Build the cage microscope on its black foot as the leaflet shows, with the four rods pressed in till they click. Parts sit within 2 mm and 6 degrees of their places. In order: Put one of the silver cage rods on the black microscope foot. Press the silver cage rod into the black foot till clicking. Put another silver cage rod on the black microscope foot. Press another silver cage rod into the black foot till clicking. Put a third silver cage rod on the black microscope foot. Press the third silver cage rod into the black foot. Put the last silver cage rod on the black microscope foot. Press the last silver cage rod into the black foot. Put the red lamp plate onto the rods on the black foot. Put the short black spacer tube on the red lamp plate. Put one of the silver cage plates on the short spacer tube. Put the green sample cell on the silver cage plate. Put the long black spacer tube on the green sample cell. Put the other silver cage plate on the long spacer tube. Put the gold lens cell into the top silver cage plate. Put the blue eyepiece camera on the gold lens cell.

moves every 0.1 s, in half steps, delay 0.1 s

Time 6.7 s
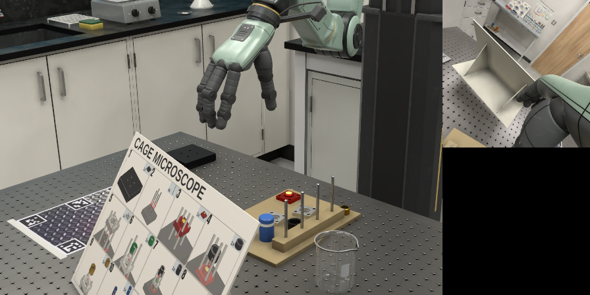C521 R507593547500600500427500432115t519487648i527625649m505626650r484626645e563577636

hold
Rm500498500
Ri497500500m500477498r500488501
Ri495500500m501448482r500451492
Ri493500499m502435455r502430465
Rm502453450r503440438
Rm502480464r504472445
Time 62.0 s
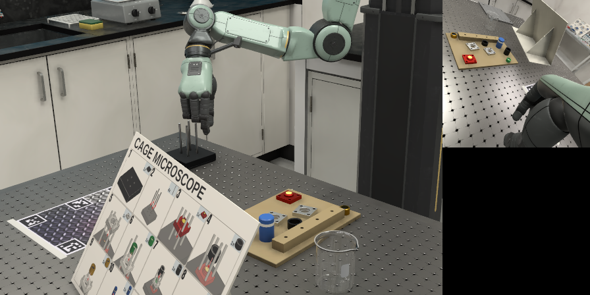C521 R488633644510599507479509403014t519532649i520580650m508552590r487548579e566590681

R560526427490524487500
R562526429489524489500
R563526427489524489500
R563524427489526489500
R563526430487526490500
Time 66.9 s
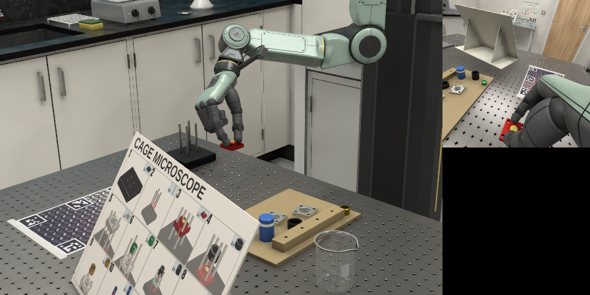C521 R498635632527590467427498432008t520536649i521574650m508553580r487550571e588592683

R430476580503502500500
R428478581501504501500
R433480580
R435484577501502499500
R444492563
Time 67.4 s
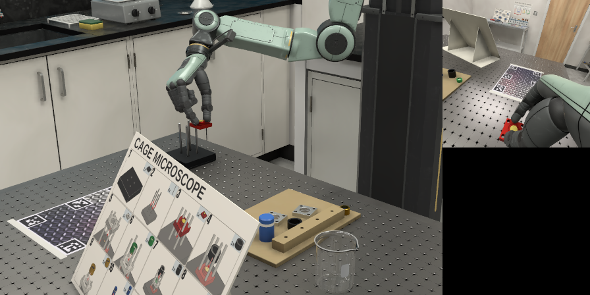C521 R479629654527590466425497434009t520536649i521574650m508554578r487551570e570591685

R463500542503502500500
R481504521
R494502508t500506498i500494498
Rt500504499i500496499m500499501r500499501
R500500500m500499502r500499502
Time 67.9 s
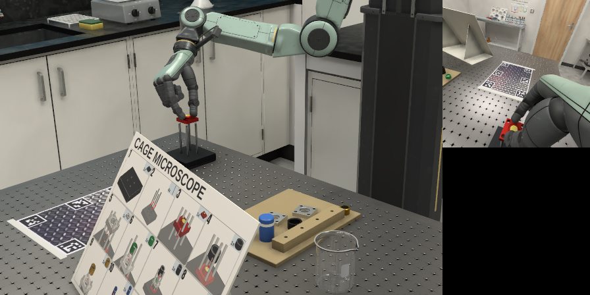C521 R472629662527590467424498435009t519536649i521574650m508554578r487551570e561588689

Rm500499503
Rr500499502
R500502500499502499500
R500504500
R500506500
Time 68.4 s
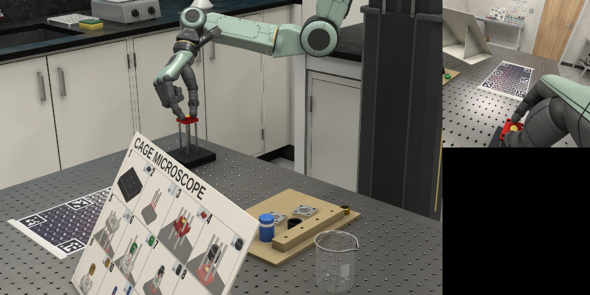C521 R472630662527590466424498435008t519536649i521574650m508553581r487549572e561588689

R500508500500502500500
R500508500
R500506500
R500504500
hold
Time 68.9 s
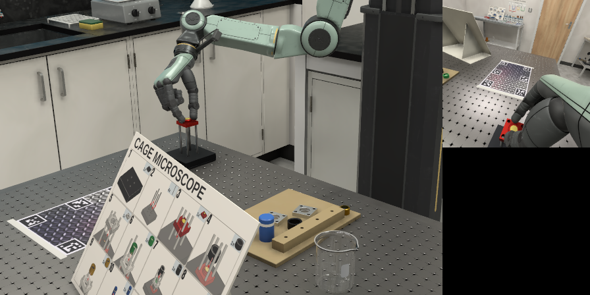C521 R472631662527590466423498436008t519536649i521574650m508553581r487549572e561588688

hold
R500504500499500499500
R500510500
R500522500497500497500
R500532500
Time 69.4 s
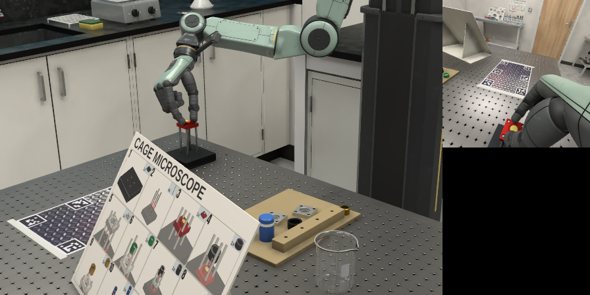C521 R472634662528589465423499436008t519536649i521574650m508553581r487549572e561588689

R500542500499500499500
R500548500
R500550500
R500548500
R500538500t501505499i501495499m500500501
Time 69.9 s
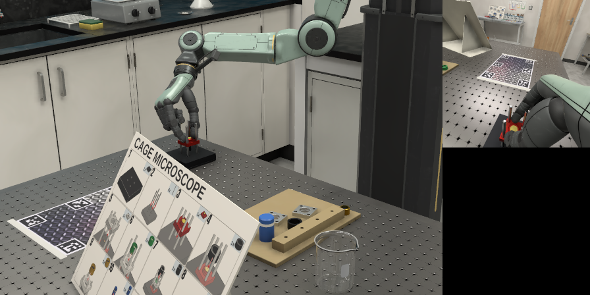C521 R472647662529589464423499436008t519536649i521574650m508553581r487549572e559588689

R500526500
R500516500m500500499r500501499
R501508499t500504499i500496499m499500500r500501500
hold
Rm500500501r500500501
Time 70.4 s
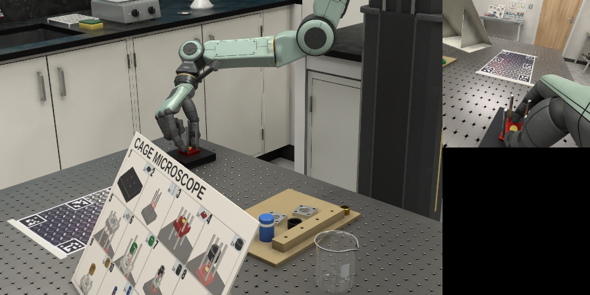C521 R472651662529589464423499436008t520536649i521574650m508553581r487550572e559587689

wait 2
Ri500497499m500500501r500499501
R500500500t500501499i500501499m500500503r500499503
Rt500497500i500505500m500501504r500499506
Rt500496500i499506500m499501504r500499506
hold
Rm500500503
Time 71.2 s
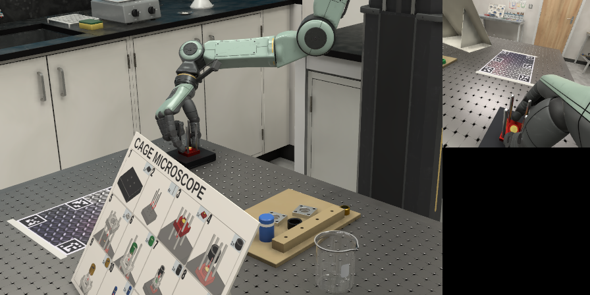C521 R472651662529589464423499436014t519533649i521579650m508553586r487548579e559587689

hold
hold
R500492500m500499501
R500478500
R501458501
R503436500
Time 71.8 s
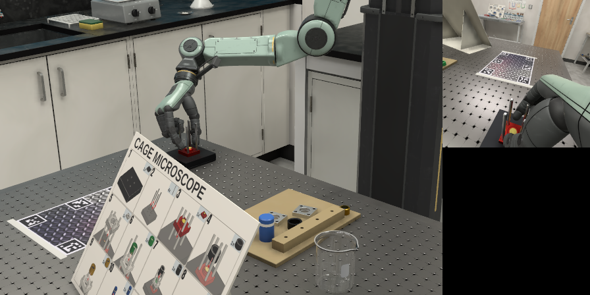C521 R472648662528589464423499436015t519532649i520580650m508552589r487548580e559588689

R501420499
R501412496
R509412483
R519418462
R532436441500498500500
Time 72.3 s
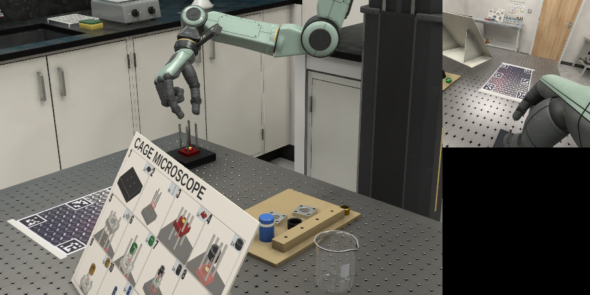C521 R473625659528589464423499436015t519532649i520580650m508552589r487548580e561588688

R543458424
R549480416500500500500
R551496412500500503500
R551506412
R549514413
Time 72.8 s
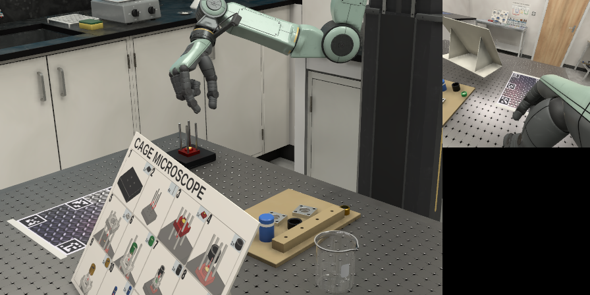C521 R486618638526590466423498436015t519532649i520580650m508552589r487548580e572591683

R548520414501500501500
R549522413
R549524413500500503500
R549530416
R549532416499500501500
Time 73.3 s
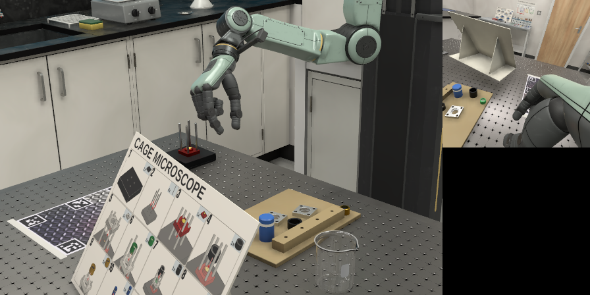C521 R499624614525591468424498436015t519532649i520580650m508552589r487548580e584592681

R546534416500500503500
R546536416
R548536417500500503500
R546538419
R546540419500500503500
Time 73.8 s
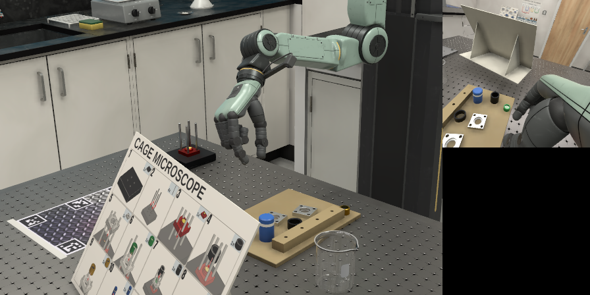C521 R514634588524592469424498435015t519532649i520580650m508552589r487548580e588592682

R545542420
R545542420500500503500
R543542421
R540542427
R532538441499500501500
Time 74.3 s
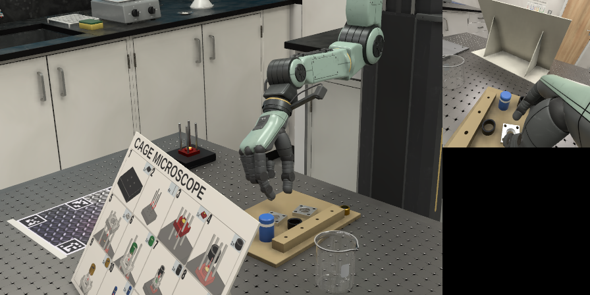C521 R525645569522593470424497435015t519532649i520580650m508552589r487548580e585592678

R522526459
R513516479
hold
R499500499
hold
hold
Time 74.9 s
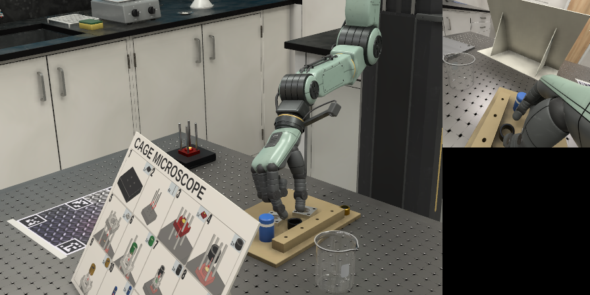C521 R530650561522593470424496435015t519532649i520580650m508552589r487548580e584592673

R501508496t500497500i500502500
R504516493501500501500t500494500i499506500
R507522493t500494500
R506524494
R501518499
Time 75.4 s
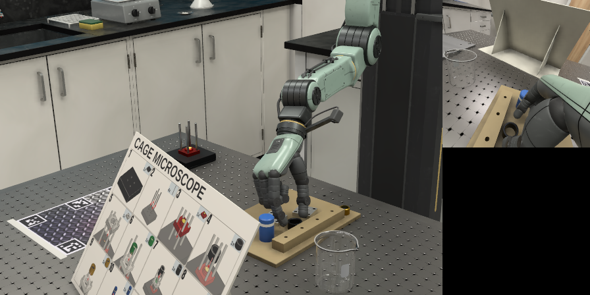C521 R531654560521593470424496435023t519527649i519586650m508552589r487548580e583592672

R500508500
hold
R500500500
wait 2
Rt500505500i501495500
Rt500507500i501493500
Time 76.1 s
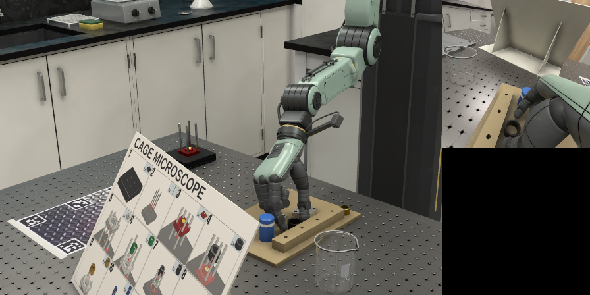C521 R531655559521593470424496435024t519526649i519586650m508552589r487548580e583592672

hold
Rt500505500i500494500
Rt500505500i500494500
Rt500501499i500497499
Rt501504498i501494498m500500499r500500498
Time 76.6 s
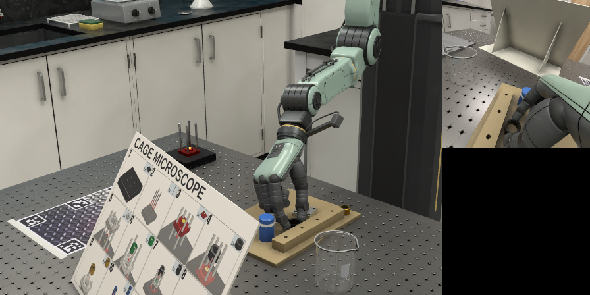C521 R531655559521593470424496435013t519533649i520579651m508552589r487548580e583592672

Rt501506498i501493498m500500496r500500496
R500498500t501507499
R500494500i501495499m500500496r500500496
R494486511m500500496r500500497
R484476530m500500496r500500497
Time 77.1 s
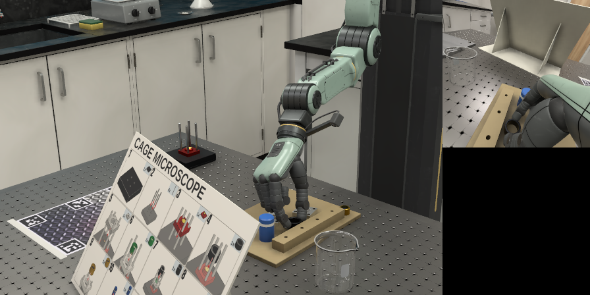C521 R531655560521593470424496435013t519533649i521577650m508553585r487548575e583592672

R471468551m500500496r500501497
R461466569
R454470581m500500497r500501497
R451474584
R451476584m500501498r500501498
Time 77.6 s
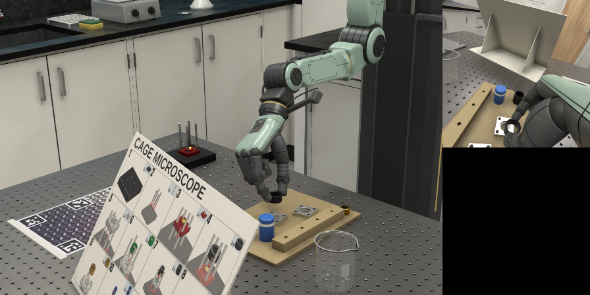C521 R519645579521593470424496435013t520533649i521578650m508553579r487550570e588592681

R451476584
R449478586
R449478586
R451480587
R451480587
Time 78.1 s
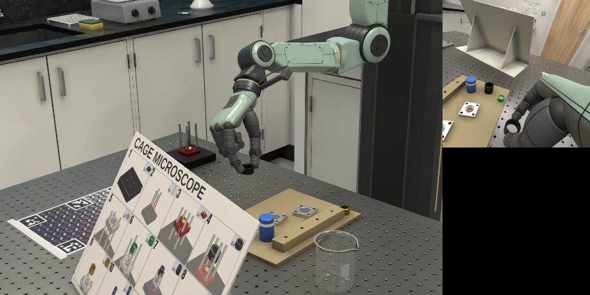C521 R507640601521593469424496435013t520533649i521578650m508554578r487550569e590592683

R451480587
R449480586
R448482587
R448482587
R448484587
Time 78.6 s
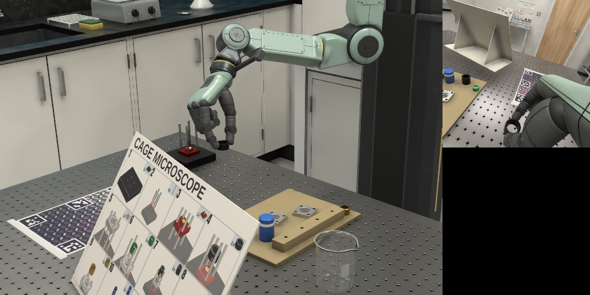C521 R493634625521593469424496435013t520533649i521578650m508554578r487550569e586592682

R448484587
R449484588
R449486588
R449488586
R451492581
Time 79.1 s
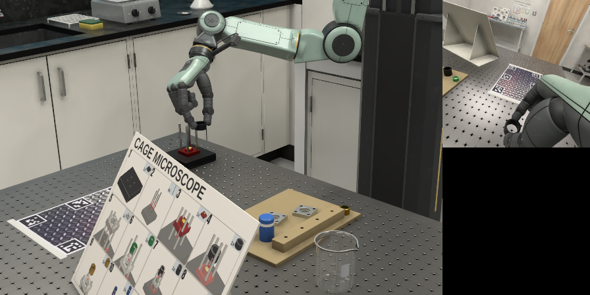C521 R479630649521593469424496435013t520533649i521578650m508554578r487550569e574591684

R460496567
R473502544
R486506522
R497504508
hold
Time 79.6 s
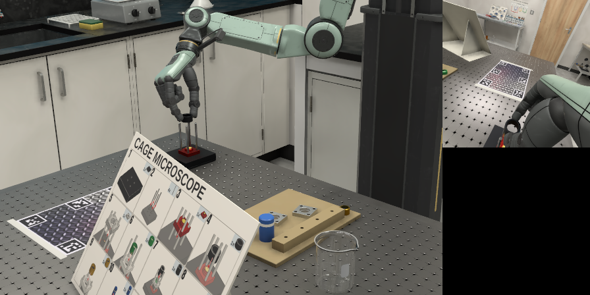C521 R471630662521593470424496435013t520533649i521578650m508554578r487550569e563589688

hold
hold
hold
R500506500
R501520501
R501534501
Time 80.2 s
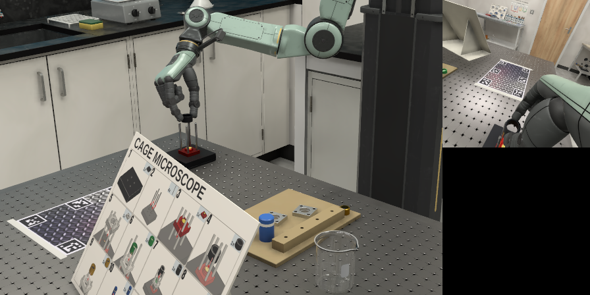C521 R471631662521593470424496435013t520533649i521578650m508554578r487550569e563589688

R500548500
R500558500
R500560500500500500500
R500554500
R500536500
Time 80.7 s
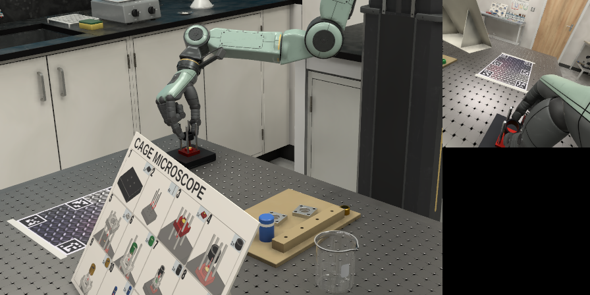C521 R472644662522593470424497435013t520533649i521578650m508554578r487550569e563589688

R500518500
R500510500
R500506500
hold
hold
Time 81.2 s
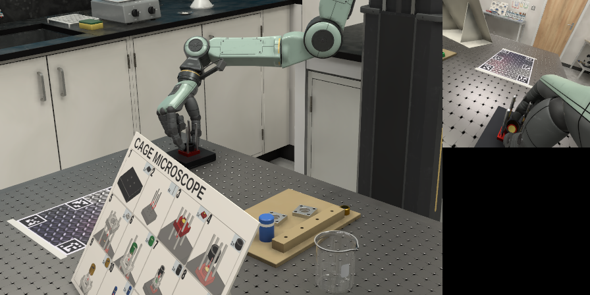C521 R472650662521593470424496435013t520533649i521578650m508554578r487550569e563589688

Rt501505499i500496499
Rt500502500i500499500
Rt500499500i500501500
hold
Rt500499500i500501500
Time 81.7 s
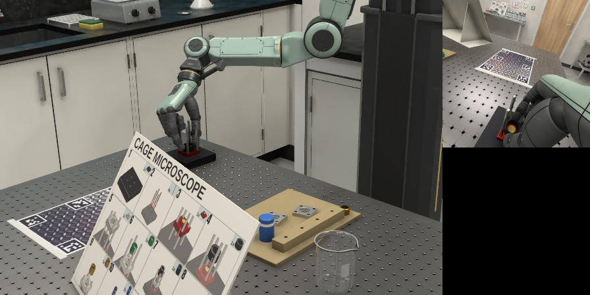C521 R472650662521593470424496435014t519533649i521579650m508554578r487550569e563589688

Rt500499500i500501500
Rt500497500i500503500
Rt500494500i499506500m500500502r500499503
Rt500496500m500499507r500499506
Rm500499509r500499507
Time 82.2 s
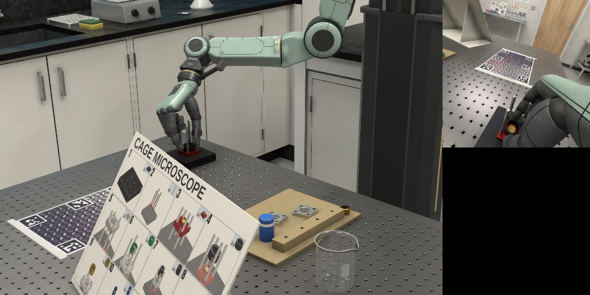C521 R472650662521593470424496435020t519529649i521582650m508554578r487550570e563589688

Rm500499508r500499507
hold
R500498500m499500503
R500484500r500500501
R500464500r500500501
